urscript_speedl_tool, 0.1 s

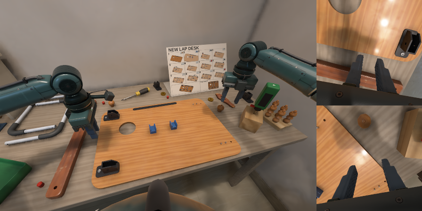R 323 339 445, 0 100 0, 97 0 -26, 46. L -230 361 282, 0 100 -1, 23 -1 -97, 23. Base. Head 0 40. Camera 477, 0 64 77, 100 0 0

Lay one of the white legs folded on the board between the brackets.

speedl(in_tool([-0.001, 0.000, 0.016, 0.00, 0.00, 0.00]), a=5) # right
rq_move(148) # right
speedl(in_tool([0.000, 0.000, 0.016, 0.00, 0.00, 0.00]), a=5) # left
rq_move(201) # left
set_base([0.000, 0.000, 0.00])
set_head([0.00, 0.00])
